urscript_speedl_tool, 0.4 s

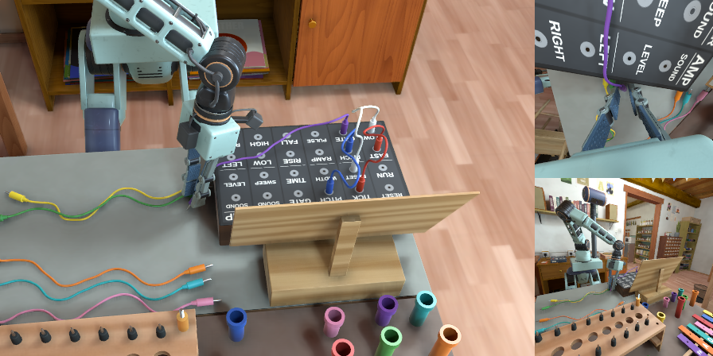R -92 890 722, -19 97 -13, 57 0 -82, 21. Base. Camera 933, 4 76 65, 100 -5 0

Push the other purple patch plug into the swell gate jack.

speedl(in_tool([0.005, -0.001, 0.007, 0.00, 0.00, 0.00]), a=5)
rq_move(216)
set_base([0.000, 0.000, 0.000])
